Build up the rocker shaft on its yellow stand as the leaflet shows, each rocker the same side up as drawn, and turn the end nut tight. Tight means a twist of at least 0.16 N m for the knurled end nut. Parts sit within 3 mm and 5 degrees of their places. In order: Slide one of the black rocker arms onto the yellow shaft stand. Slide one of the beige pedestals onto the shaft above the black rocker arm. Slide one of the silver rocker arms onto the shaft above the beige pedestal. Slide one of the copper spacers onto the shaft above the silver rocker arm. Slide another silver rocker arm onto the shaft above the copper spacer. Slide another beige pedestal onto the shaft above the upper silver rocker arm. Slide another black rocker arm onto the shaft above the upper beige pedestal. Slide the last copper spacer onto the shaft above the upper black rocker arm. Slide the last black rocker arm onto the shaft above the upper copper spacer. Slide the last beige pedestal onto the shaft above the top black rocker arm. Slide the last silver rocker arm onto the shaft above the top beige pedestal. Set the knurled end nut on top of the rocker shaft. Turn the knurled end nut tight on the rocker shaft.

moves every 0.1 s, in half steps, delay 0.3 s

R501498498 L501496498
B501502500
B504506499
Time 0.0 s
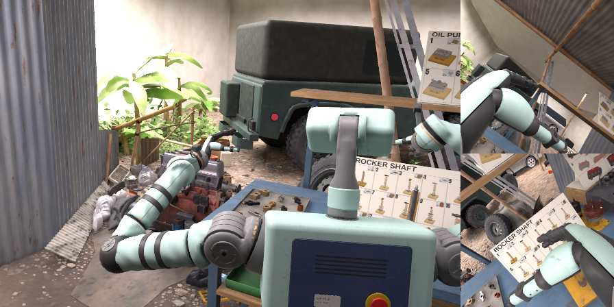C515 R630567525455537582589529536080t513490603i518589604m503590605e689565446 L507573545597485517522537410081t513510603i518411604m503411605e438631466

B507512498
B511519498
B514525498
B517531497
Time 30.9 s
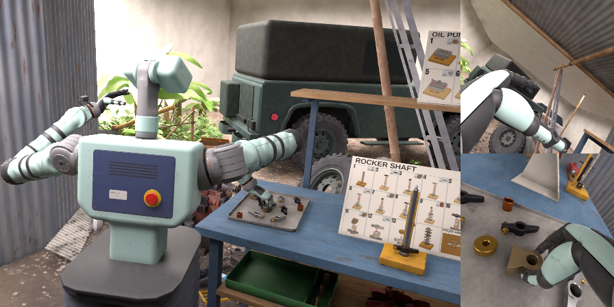C515 R546658615522592531582500442014t513520604i513556605m506536559e556577570 L398555635599485508513537408081t513510603i518411604m503411605e323613562

R505472493502500501500
R513456484502502501500m500501498
R521450463502508507500
R532452435503518514500
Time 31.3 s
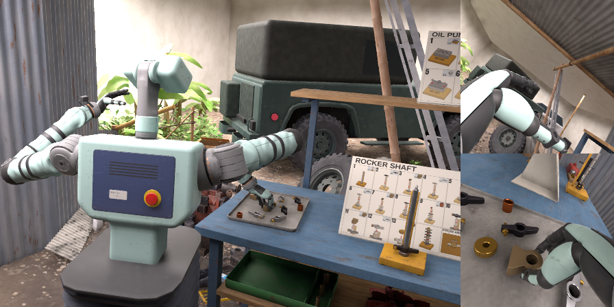C515 R546656615522592532582500442014t513520604i513557605m506536555e557575569 L398555635599485508513537408081t513510603i518411604m503411605e323613562

R539454416505524521500
R538458407504526527500
R540460406506522528500
R547458413509516527500
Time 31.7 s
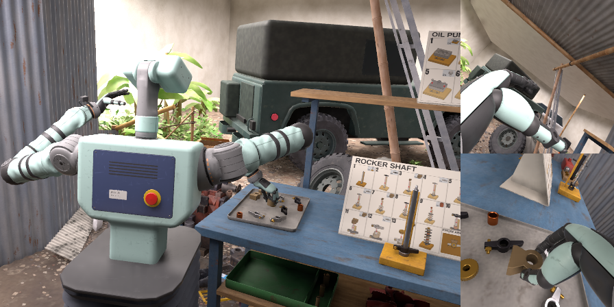C515 R550647607519593532577506437014t513520604i513557605m506537553e564569560 L397555635599485508513537408081t513510603i518411604m503411605e323613562

R558456422508508523500
R568452434509498516500
R577450446509492510500
R583450453507488503500
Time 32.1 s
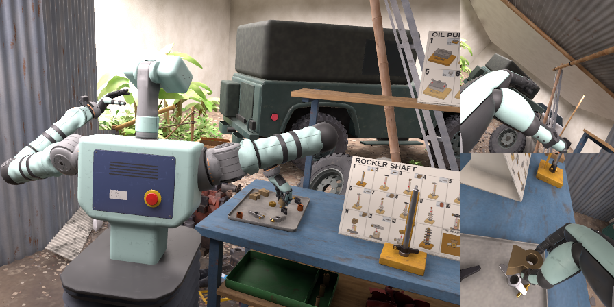C515 R559638588505593536563525427014t513520604i513557605m506537553e575564532 L398555635599485508513537408081t513510603i518411604m503411605e323613562

R584450460507486498500
R585450464507484494500
R586450467505484491500
R587448469504484489500e485504451
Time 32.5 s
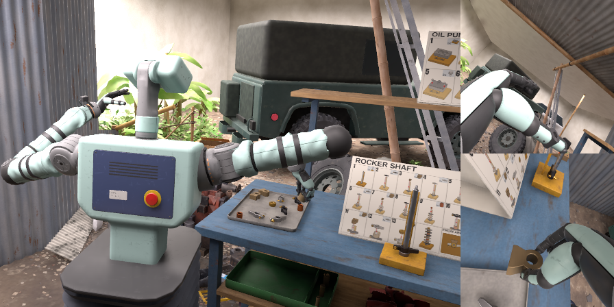C515 R575627575495591542565535432014t513520604i513557605m506537553e575561503 L398555635599485508513537408081t513510603i518411604m503411605e323613562

R585448469502486488500e487506461
R585450469503488486500e487502472
R583450468501492485500e489498479
R582450465498496484500e492496486
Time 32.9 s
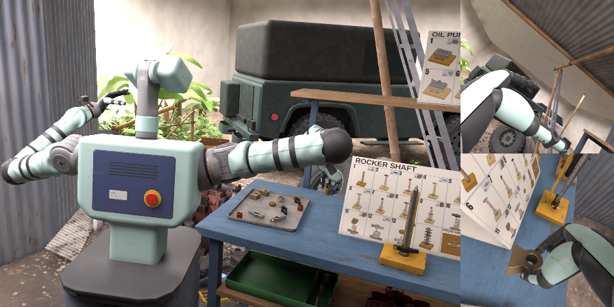C515 R595616568494589545574534442014t513520604i513557605m506537553e571560489 L398555635599485508513537408081t513510603i518411604m503411605e323613562

R580448460495500481500e495496492
R576450452493506480500
R570452446490516481500
R564456439488524480500
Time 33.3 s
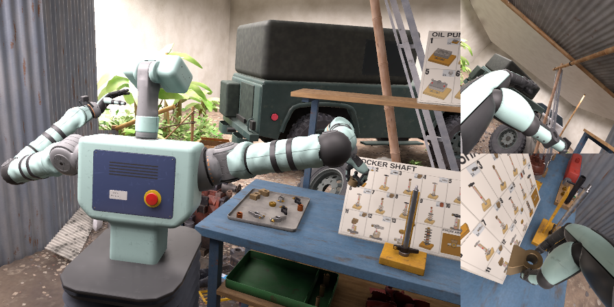C515 R617604560501590544582525448014t513520604i513557605m506537553e568560483 L398555635599485508513537408081t513510603i518411604m503411605e323613562

R560462433488528482500
R559466426488530487500
R555472429491526490500e500496504
R550480438494520493500e501502503
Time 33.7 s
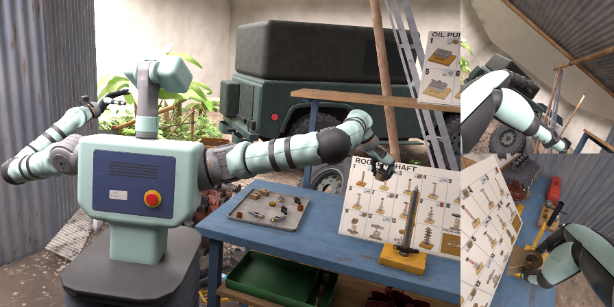C515 R631596549516591537578511438014t513520604i513557605m506537553e567558483 L398555635599485508513537408081t513510603i518411604m503411605e323613562

R538486451495512496500e502502505
R525490469497506497500
R513494484499504497500
hold
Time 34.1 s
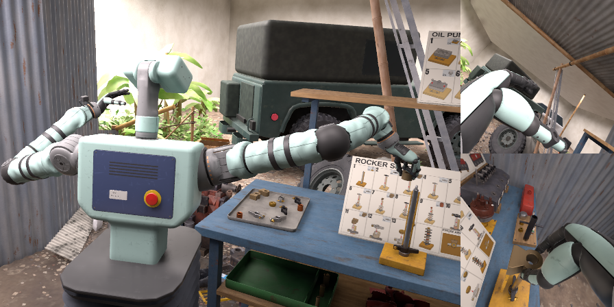C515 R644590533528592527566502424014t513520604i513557605m506537553e567556483 L398555635599485508513537408081t513510603i518411604m503411605e323613562

R498496499
R498496499
hold
hold
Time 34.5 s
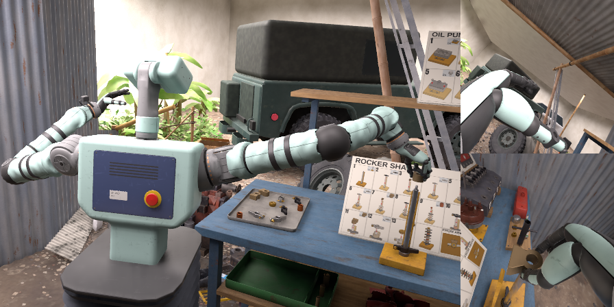C515 R648589529530592524563500422014t513520604i513557605m506537553e567556484 L398555635599485508513537408081t513510603i518411604m503411605e323613562

hold
R496496500
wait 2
R497496497
hold
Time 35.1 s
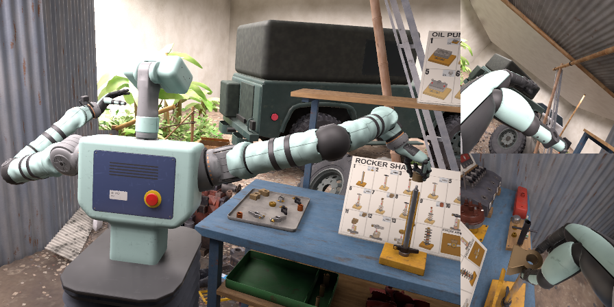C515 R648589529530592524563500422014t513520604i513557605m506537553e567556484 L398555635599485508513537408081t513510603i518411604m503411605e323613562

hold
R497504497503498497500t505532486m500500499
R498512495506496496500
R498516495506496496500
R497520497503496497500
R497522497
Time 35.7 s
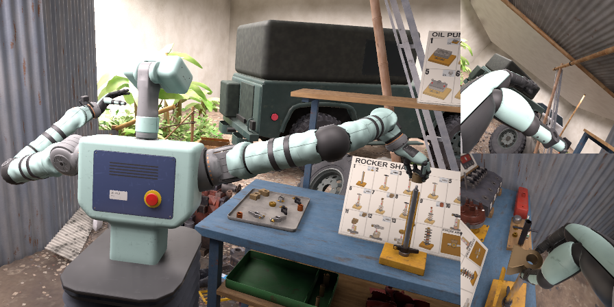C515 R648591529531591527564500423014t514520604i513557605m506537553e566557482 L398555635599485508513537408081t513510603i518411604m503411605e323613562

R499522497
R499522497
R496526499
R498534499e503512497
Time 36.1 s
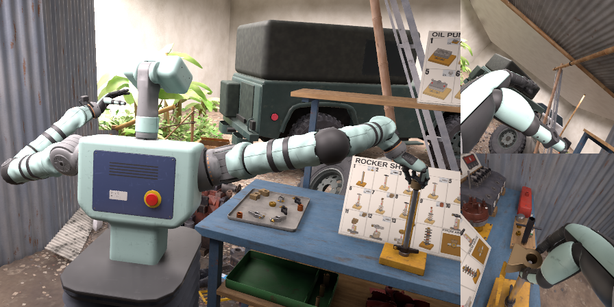C515 R648596528532590528566501424014t515520604i513557605m506537552e566558480 L398555635599485508513537408081t513510603i518411604m503411605e323613562

R498546499e505516498
R498562499
R499582497500500500500t501531487i506467484
R502588501t501525489i505473486
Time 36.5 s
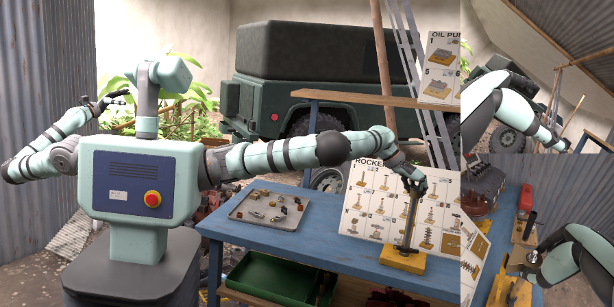C515 R648604528532590529566500424014t515521604i513557605m506537552e566559480 L398555635599485508513537408081t513510603i518411604m503411605e323613562

R505594504
R507592509t503515493i503483491
R506586513t505515493i504480489e520502538
R504582512t506516492i504478488e521494551
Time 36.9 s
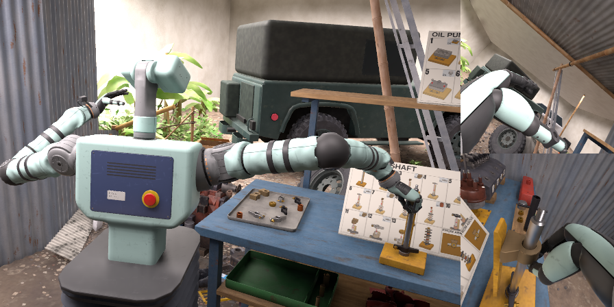C515 R647623526533590528565500424000t511538599i514543602m506537552e568562482 L397555634599485507513537408081t513510603i518411604m503411605e323614562

R502574511t506515493i504477487e521496555
R499550513t507515493i505476486e516500543
R498524512t507516492i505475485e510500525
R498510512
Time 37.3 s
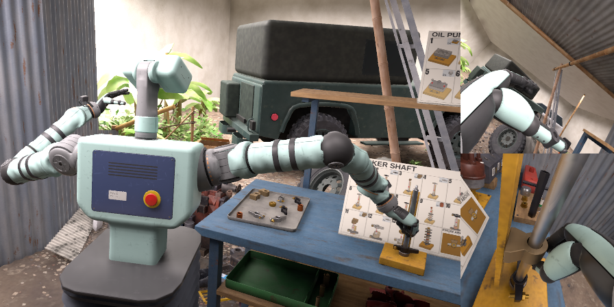C515 R648639527533590528565500424000t509541598i515544603m506537552e571562488 L398555634599485508513537408081t513510603i518411604m503411605e323613562

Ri505474485
Rt507516491
Rt507517491i505474484
Rt507517490i505473483
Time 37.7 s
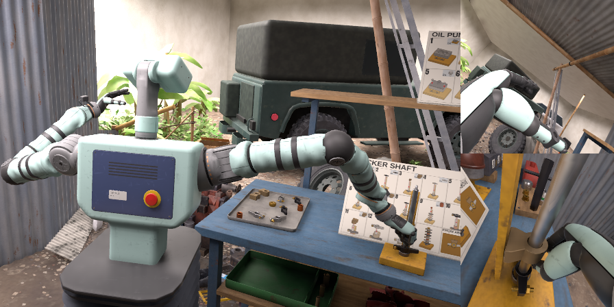C515 R648644526533590528565500424000t509542599i515543603m506537552e573562493 L398555634599485508513537408081t513510603i518411604m503411605e323614562

hold
R499502513t507513493i505476486m500500501
Rt505498501i501493496m500500503
R499502515t503477506i498516502m500499508
Rt502469505i498525502m500499506
Rt504466504i499526501
Rt506476501i499516500m500500502
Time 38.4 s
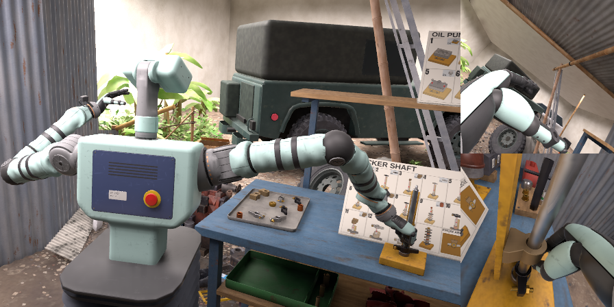C515 R648645527533590528565500424000t508540600i514544604m506537554e573562493 L398555634599485508513537408081t513510603i518411604m503411605e323614562

Rt504491500i500505500m500500503
Rt501500500i500499500
Rt500504500
hold
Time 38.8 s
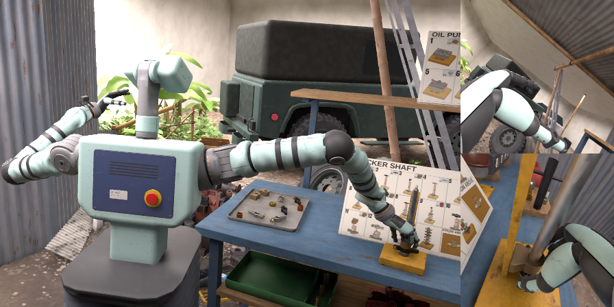C515 R648645529532590529566500425033t512507604i513570605m506536560e573562494 L398555636599485508513537408081t513510603i518411604m503411605e323613562

hold
hold
R497494497
R490486492e494490493
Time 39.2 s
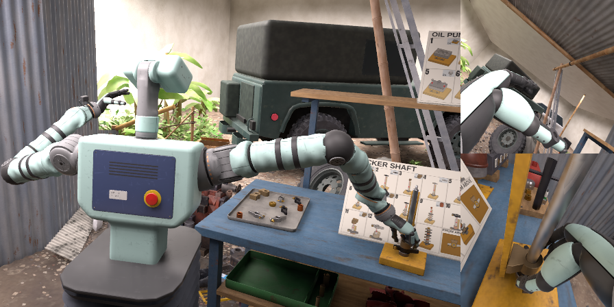C515 R648645528532590529566500425030t513510604i513568605m506536562e573562494 L398555635599485508513537408081t513510603i518411604m503411605e323613562

R480476486
R467466481
R449466498
R434478532
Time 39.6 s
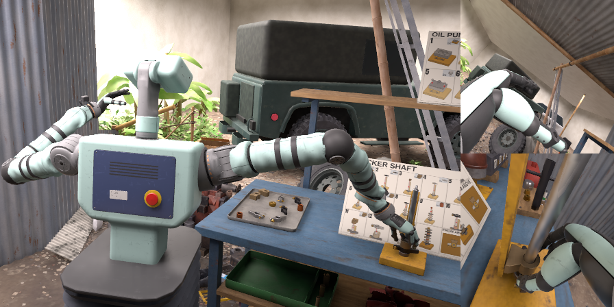C515 R646644527532590528566500425029t513510604i513568605m506536562e573561493 L398555635599485508513537408081t513510603i518411604m503411605e323613562

R429490562
R429500580
R433506585
R437506585
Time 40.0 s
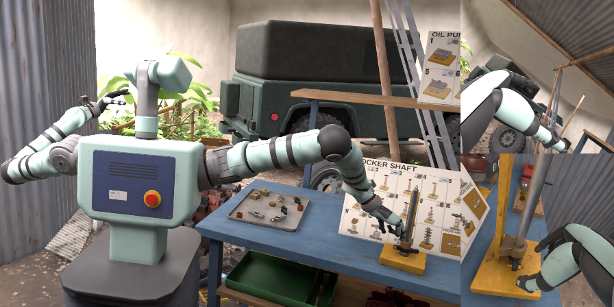C515 R635638531533590529566500425029t513510604i513568605m506536562e569557487 L398555635599485508513537408081t513510603i518411604m503411605e323613562

R437506585
R439506586
R443506587500498500500
R446506591500494500500
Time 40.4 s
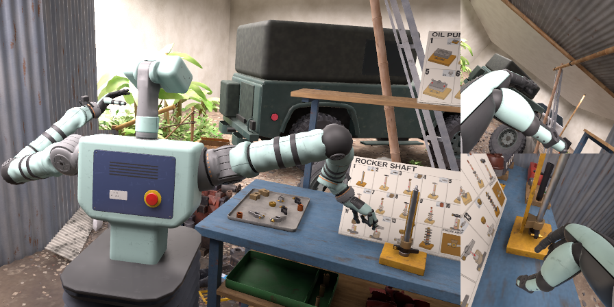C515 R620639550533590528566500424029t513510604i513568605m506536562e572558495 L398555635599485508513537408081t513510603i518411604m503411605e323613562

R446506591499482502500
R448506589499464502500
R449504588501454503500
R450504586502452501500e500506545
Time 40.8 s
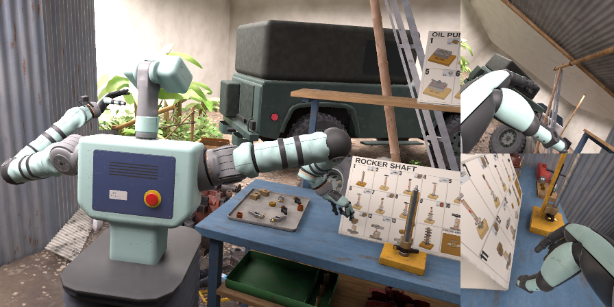C515 R607641570532590529568500427029t513510604i513568605m506536562e577563510 L398555635599485508513537408081t513510603i518411604m503411605e323613562

R451504588500450500500e497506552
R450506590499450502500 L499498497
R450508590499450502500
R451506588500450500500
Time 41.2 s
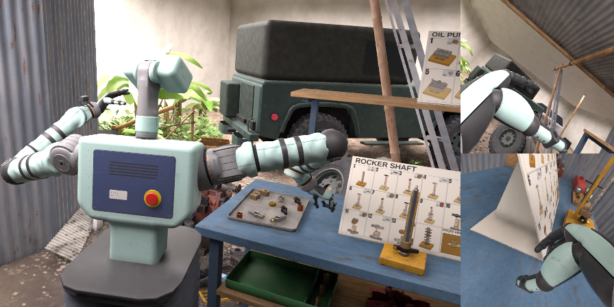C515 R596643591519591538589500454029t513510604i513568605m506536562e578567521 L398555635599485508513537408081t513510603i518411604m503411605e323613562

R451504588500448500500
R453504589500448500500
R453504589500450500500
R452504591500450500500
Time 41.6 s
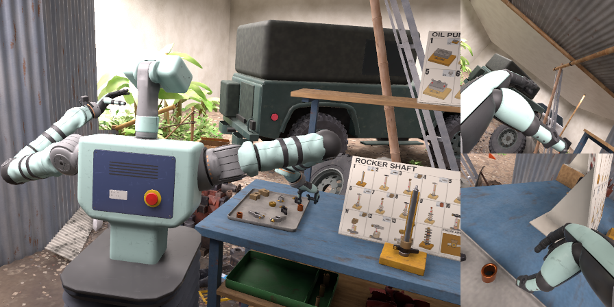C515 R584645611504591540600500491029t513510604i513568605m506536562e577569532 L398555635599485508513537408081t513510603i518411604m503411605e323613562

R453504587500452500500e482516553
R458504576502458501500e481516549
R466502560502466501500e482512540
R480498540502478501500e487512527
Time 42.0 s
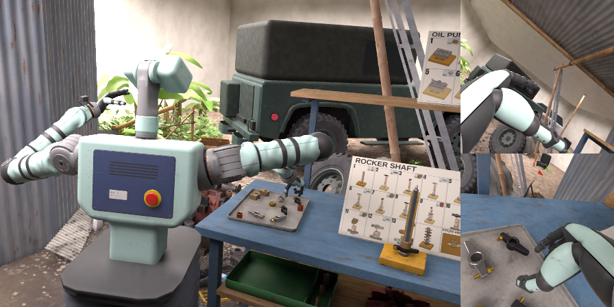C515 R572647632489592537596500529029t513510604i513568605m506536562e574574543 L398555635599485508513537408081t513510603i518411604m503411605e323613562

R490496520502488501500e492506514
R496498505503494499500e497506507
hold
R501498498500500500500
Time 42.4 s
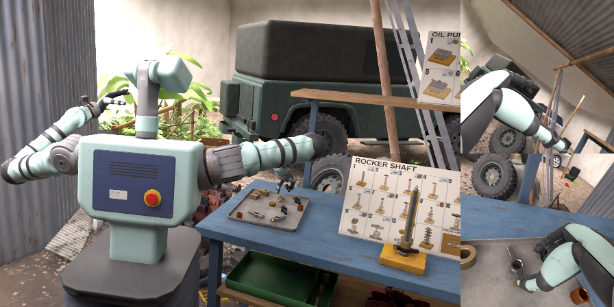C515 R566648644480592534587501549029t513510604i513568605m506536562e570576551 L398555635599485508513537408081t513510603i518411604m503411605e323613562

hold
hold
hold
R501496496
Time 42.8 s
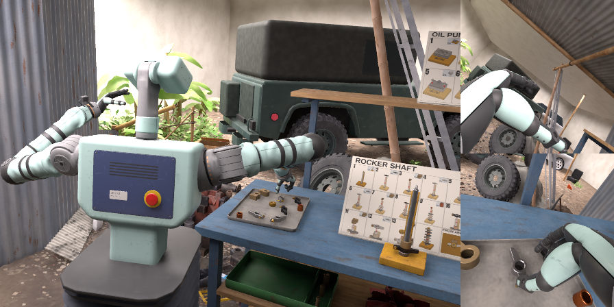C515 R565648644480592534587500550029t513510604i513568605m506536562e570576552 L398555635599485508513537408081t513510603i518411604m503411605e323613562

hold
R501498496
hold
hold
R498504506t499502500i500498500
